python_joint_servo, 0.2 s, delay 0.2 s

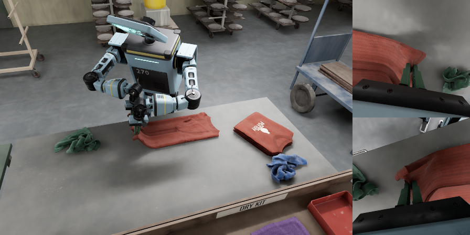R joints 94 12 -88 106 71 -101 59, 393 -9 938, 11 -13 -99, -54 82 -17, 7. L joints 94 26 -83 92 75 -81 -81, 520 77 938, 11 -14 -98, 54 -82 18, 7. Torso joints 474. Base. Camera 1470 606 2004, -72 -21 -66, -30 95 3
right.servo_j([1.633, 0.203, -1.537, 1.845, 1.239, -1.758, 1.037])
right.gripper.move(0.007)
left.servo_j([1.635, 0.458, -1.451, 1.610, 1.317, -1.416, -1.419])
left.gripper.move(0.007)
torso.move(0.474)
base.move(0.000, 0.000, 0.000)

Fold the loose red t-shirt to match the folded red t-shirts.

right.servo_j([1.815, 0.083, -1.644, 1.824, 1.394, -1.726, 1.153])
right.gripper.move(0.006)
left.servo_j([1.643, 0.597, -1.403, 1.779, 1.344, -1.399, -1.395])
left.gripper.move(0.005)
